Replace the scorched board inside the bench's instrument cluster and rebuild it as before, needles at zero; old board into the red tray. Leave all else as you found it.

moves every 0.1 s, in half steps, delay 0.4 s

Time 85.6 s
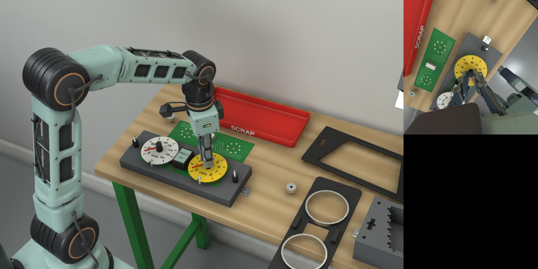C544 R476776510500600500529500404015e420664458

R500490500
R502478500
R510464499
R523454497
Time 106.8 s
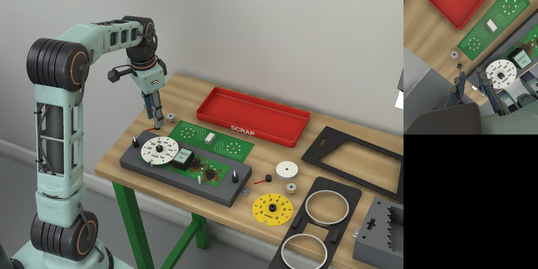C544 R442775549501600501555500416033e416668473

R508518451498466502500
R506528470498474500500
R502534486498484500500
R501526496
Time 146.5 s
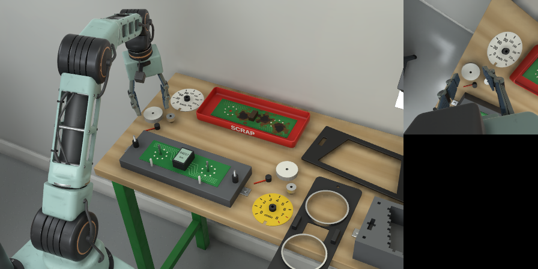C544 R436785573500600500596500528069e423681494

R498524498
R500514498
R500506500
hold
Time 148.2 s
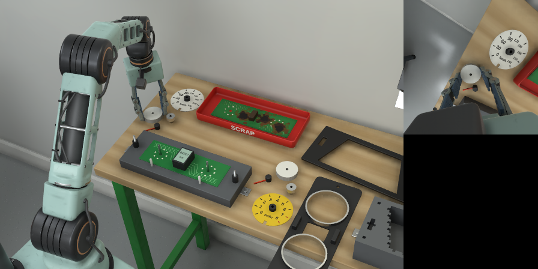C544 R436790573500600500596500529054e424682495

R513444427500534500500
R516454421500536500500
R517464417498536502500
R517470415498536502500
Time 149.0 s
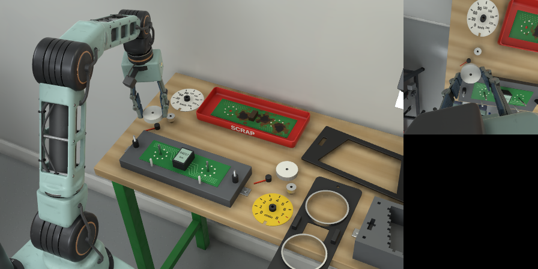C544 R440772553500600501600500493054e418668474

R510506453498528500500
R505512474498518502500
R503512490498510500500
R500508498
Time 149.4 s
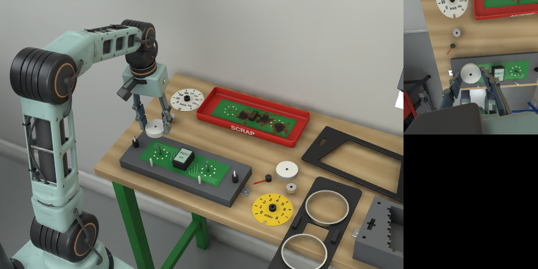C544 R443769535500600501594500466054e413663459

hold
R500502500
hold
hold
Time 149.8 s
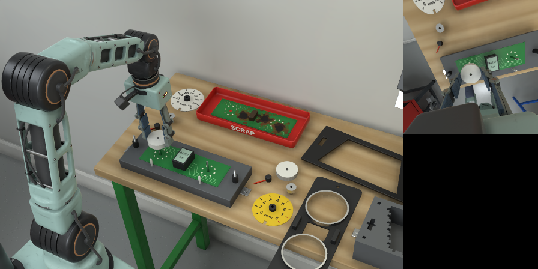C544 R445771527500600500587500451054e412663456

hold
R500504500
R498508500
R498510500
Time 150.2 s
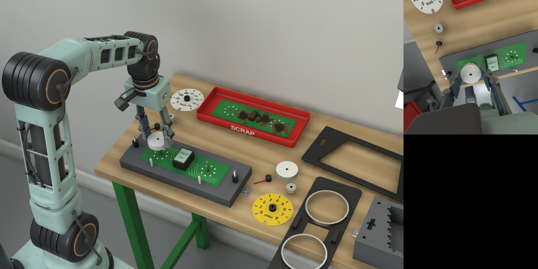C544 R445771527500600500587500452054e412663456

R500512500
R500522500
R500532500
R500534500
R500532500
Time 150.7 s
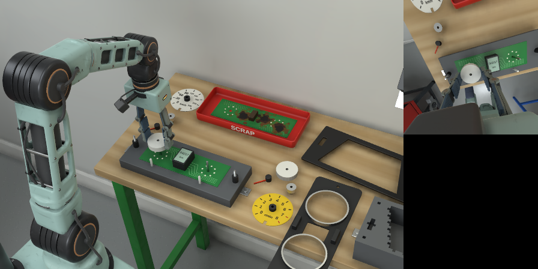C544 R445773527500600500588500452054e412663456

R500524500
R500514500
R500506500
hold
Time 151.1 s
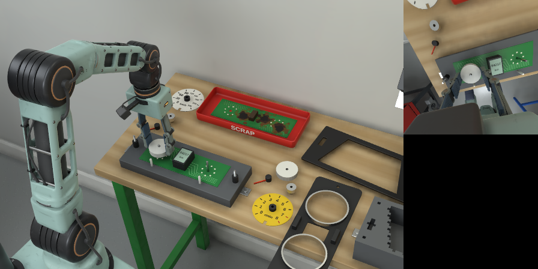C544 R445779527500600500588500452054e413663459

R500504500500500500500
hold
R500504500500500500513
hold
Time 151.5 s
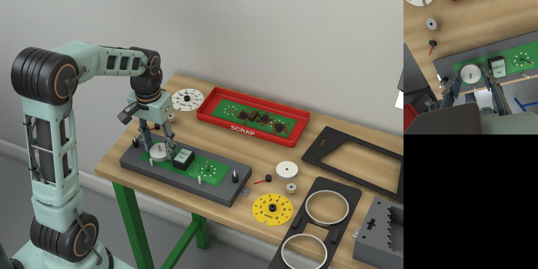C544 R445782527500600500588500452054e414664461

R500500500
hold
hold
hold
R500484500
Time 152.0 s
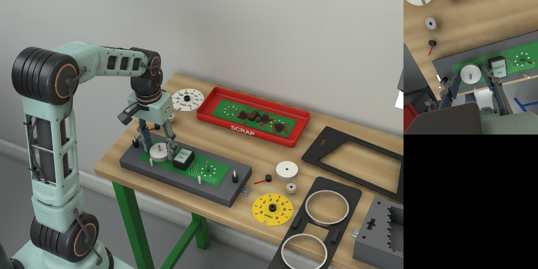C544 R445783527500600500588500452067e414664461

R501470504500500500464
R507468523
R512478548
R519486573
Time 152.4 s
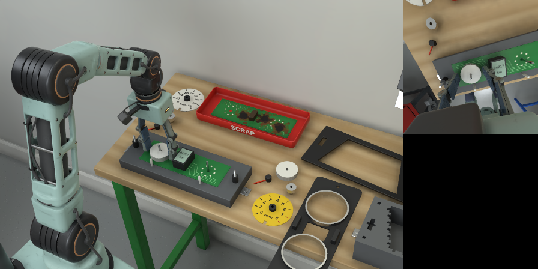C544 R445783527500600500588500452068e414664461

R523492588
R524498596
R524504596
R524506596
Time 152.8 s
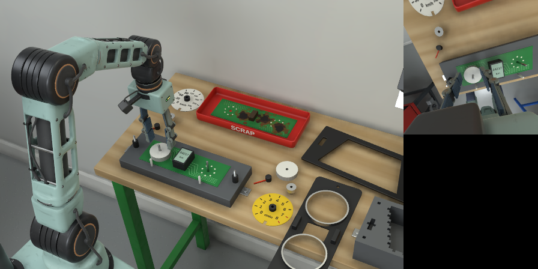C544 R446776533500600500588500452046e415664462

R524508596
R524512596
R524516594
R525520592
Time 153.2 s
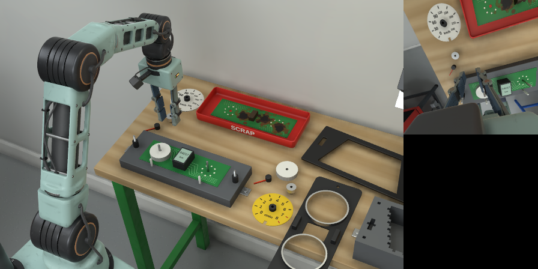C544 R451775553500600499588500452032e422671478

R523526588
R516530563502498498500
R509530537
R504518519
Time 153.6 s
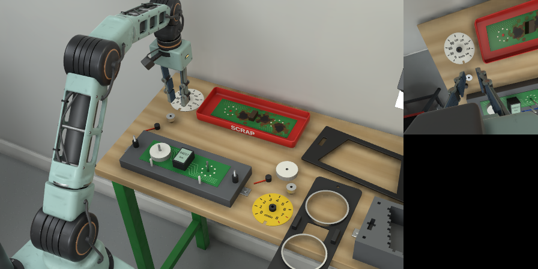C544 R457778574499600499587500452032e428683495

R501508506
R500502500
hold
hold
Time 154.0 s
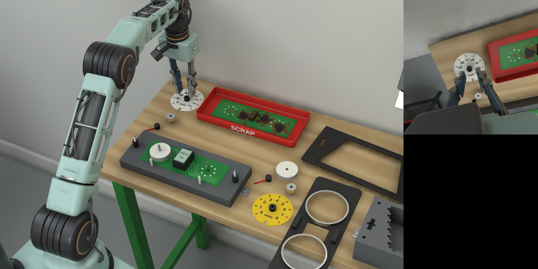C544 R460784588500600499588500452032e431697507

R500512500
R498524500
R498524500
R500514500
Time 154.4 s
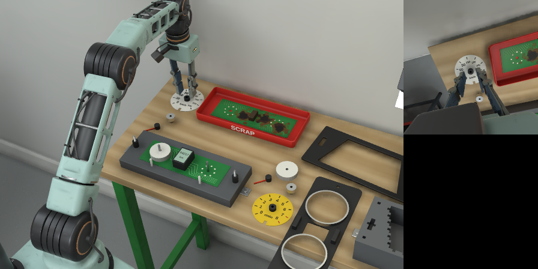C544 R460786589500600500588500452032e432697508

R502506500
hold
R500500500
R498500500500502500477
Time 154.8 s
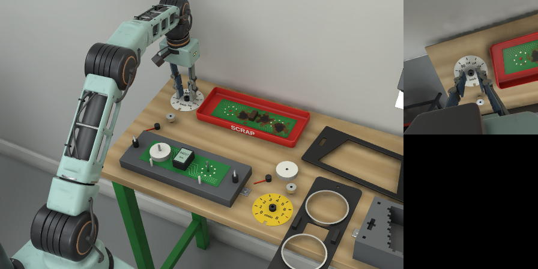C544 R460789589500600500588500452031e432698508

hold
R500500500500500500500
hold
hold
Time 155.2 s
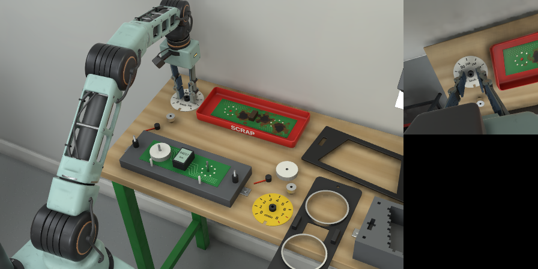C544 R460790589500600500588500452031e432698509

hold
hold
hold
R499480494
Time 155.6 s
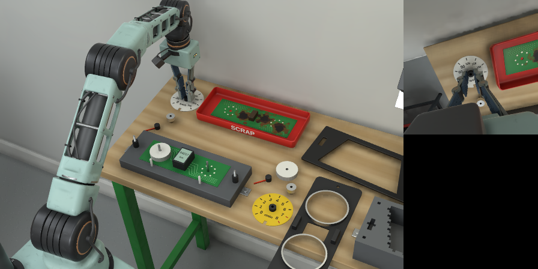C544 R460790589500600500588500452017e432698509

R496458483
R489444456
R483444427
R477448410
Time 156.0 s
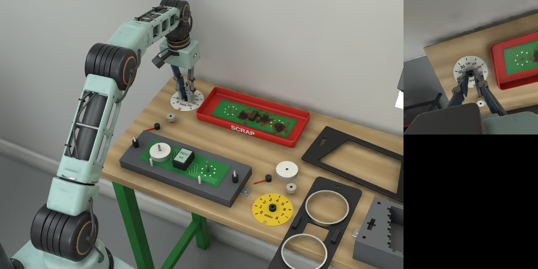C544 R460790589500600500588500452016e432698509

R474456402
R475466398
R475472398
R473476396
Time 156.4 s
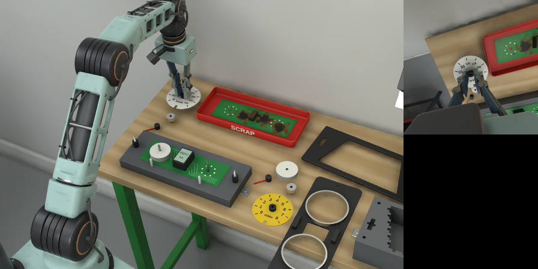C544 R458780580500600501588500452016e429687499

R473482396498500502500
R475488396
R474494400
R480504419
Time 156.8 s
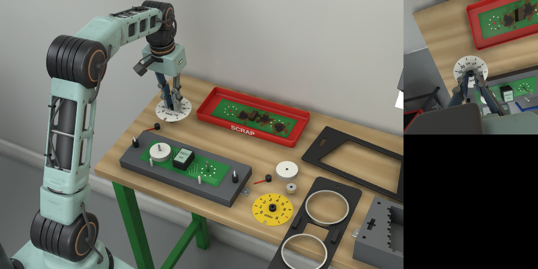C544 R453772557501600501588500452016e422672480

R487514444
R495514475
R499508494
hold
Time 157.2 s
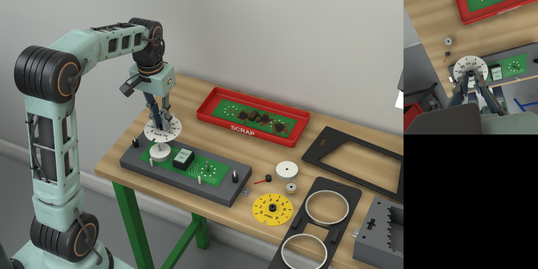C544 R446769533500600501588500452016e412663457

hold
R500500500
hold
hold
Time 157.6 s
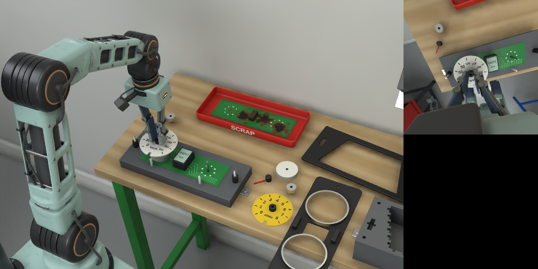C544 R445771527500600500588500452016e412663456

hold
R498504502
R498508502
R500510502
R500512500
R500524500
R500532500
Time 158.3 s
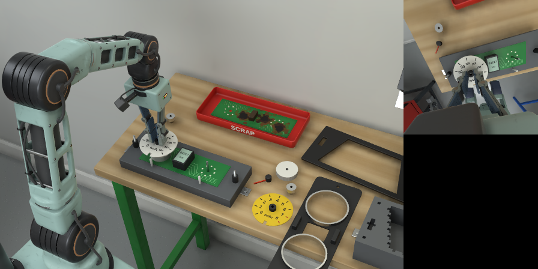C544 R445772527500600500588500452016e412663456

R500528500
R500514500
hold
R500502500
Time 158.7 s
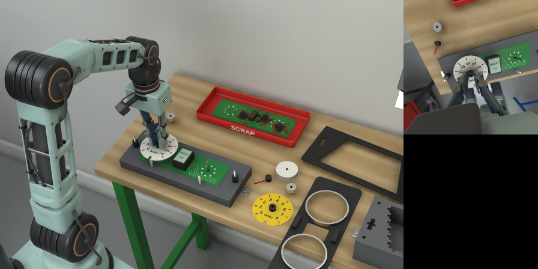C544 R445777528500600500588500452016e413663458

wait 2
R500502500500500500513
hold
R500500500
hold
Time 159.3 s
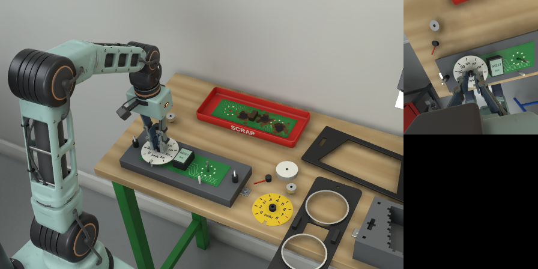C544 R445779528500600500588500452016e413663459

hold
hold
hold
hold
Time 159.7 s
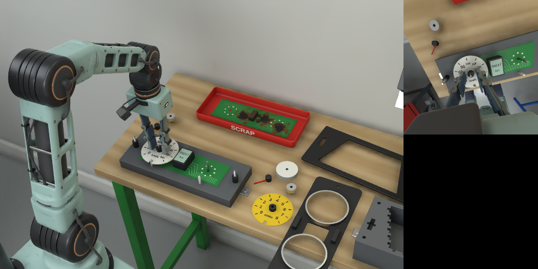C544 R445779528500600500588500452030e413663459

R500484502500502500500
R499466506500508500503
R497464520500518500500
R495474536500528500500
R493488552500534500500
R491498557500536500500
R490506561500538500500
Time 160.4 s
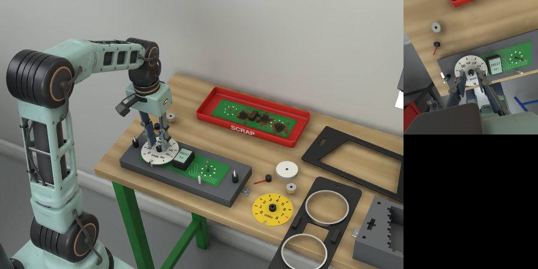C544 R445774529500600500585500448033e413663458

R490512563500536500500
R492518565502536500500
R492524561502536500500
R493532558502536498500
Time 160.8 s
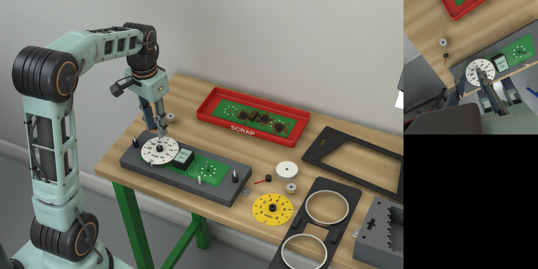C544 R443772538500600500571500430033e414665464

R493538552502534498500
R493538535502528500500
R497536520502522500500
R499524508
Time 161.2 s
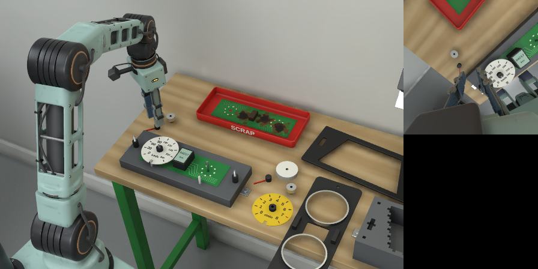C544 R441775552500600500549500413033e417669476

R500510502
R500504500500500500500
hold
hold
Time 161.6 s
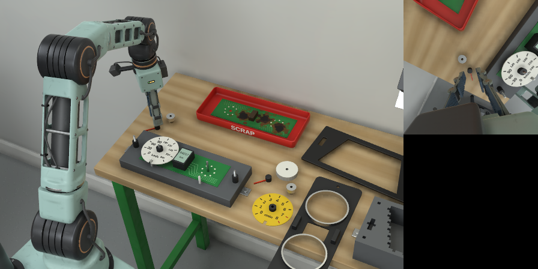C544 R440784560500600500529500404033e418674485

hold
R498514500
R496530499
R496528499
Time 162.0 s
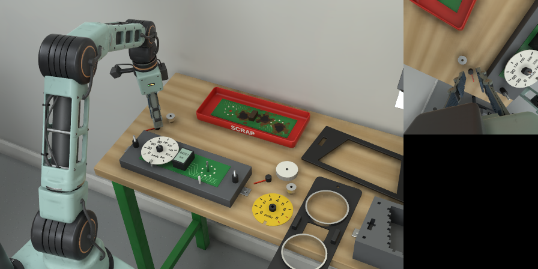C544 R440785561500600500528500404033e418674486

R498516500
R500506500
hold
R500500500500500500474
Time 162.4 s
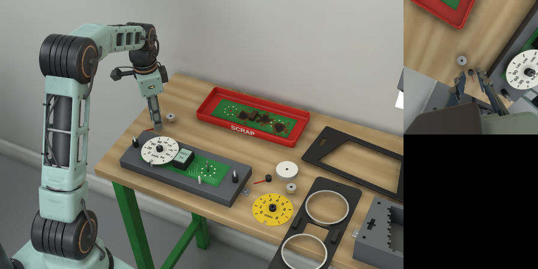C544 R440788561500600500528500404033e418675487

hold
hold
hold
hold
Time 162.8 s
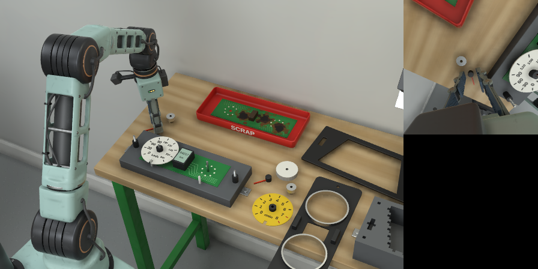C544 R439791561500600500528500404033e418676488

hold
hold
hold
R500480498
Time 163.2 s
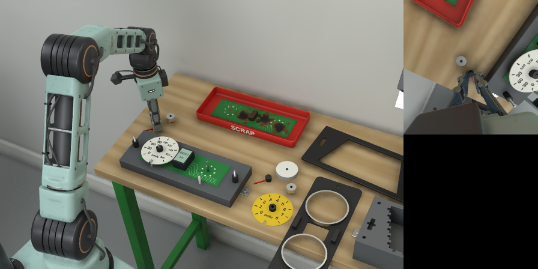C544 R439791561500600500528500404015e418676488

R501458490
R506434469
R509426447
R511428427
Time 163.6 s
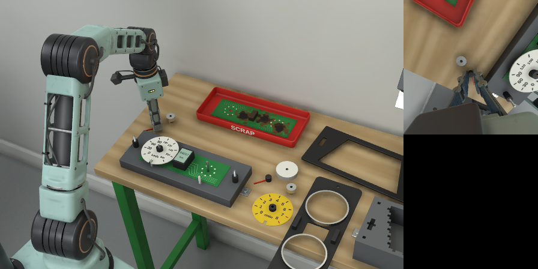C544 R439791561500600500528500404014e418676488

R513442415
R514456407
R516470403
R512492423
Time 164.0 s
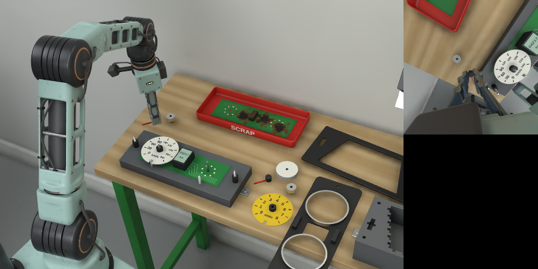C544 R441776552500600501528501404014e415668473

R509510449
R505514474
R501508492
R500504500
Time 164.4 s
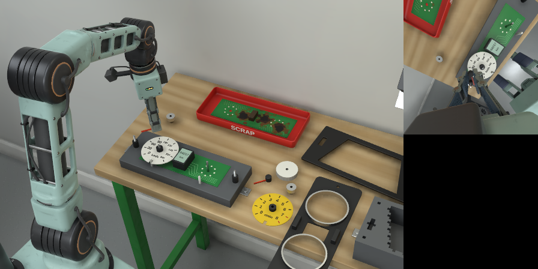C544 R444767534500600501528501404014e412663459

hold
hold
R498514502500498500500
R498526502500496500500
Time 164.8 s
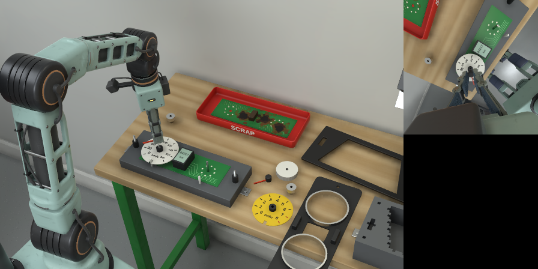C544 R445769527500600500528500404014e411662455

R500524502
R500512500
R500510500
R500512500
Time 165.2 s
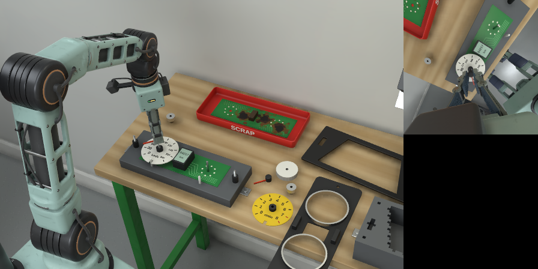C544 R445770527500600500528500404014e411663456

R500514500
R500512500
R500514500
R500518500
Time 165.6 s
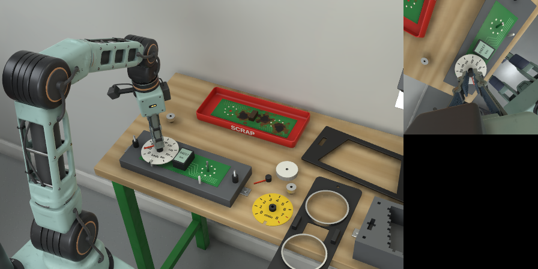C544 R444774528500600500530500405014e412663458

R500524500
R500530500
hold
hold
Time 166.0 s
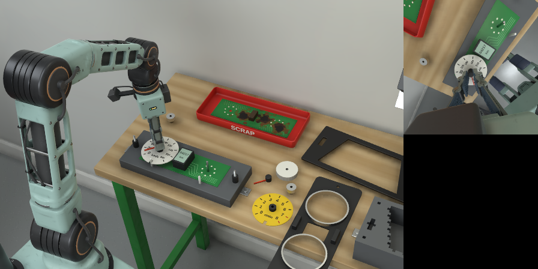C544 R444776528500600500530500404014e412663458

hold
R500520502
R500510502
R500504500
